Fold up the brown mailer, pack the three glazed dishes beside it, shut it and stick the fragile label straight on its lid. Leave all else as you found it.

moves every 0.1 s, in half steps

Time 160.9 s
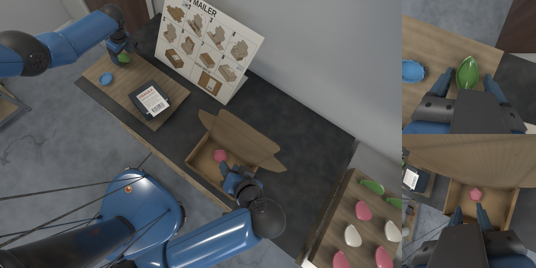C571 R530651271485581557593531481034e467617204 L418681401477597513549500587075e402593325

L500504498
hold
hold
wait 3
L498498500
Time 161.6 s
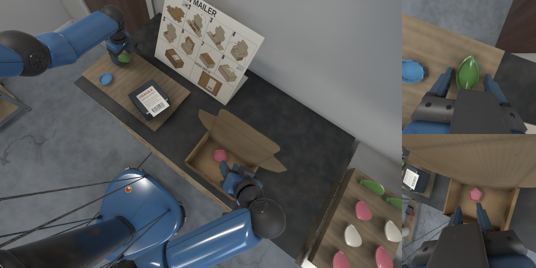C571 R530651271485581557593531481034e467617204 L418681401477597513549500587075e402593325

hold
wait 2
L500500500500500500460
L500500500500500500460
L500498500500500500460
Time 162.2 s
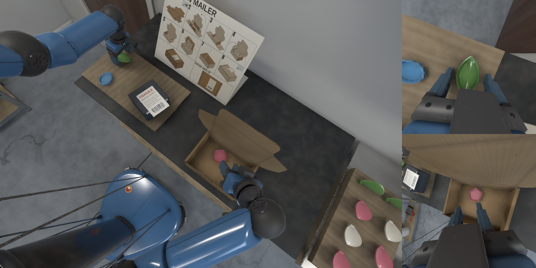C571 R530651271485581557593531481034e467617204 L418681401477597513549500587075e402593325

hold
hold
L500500498500500500460
L500500500500500500460
L500500500500500500490
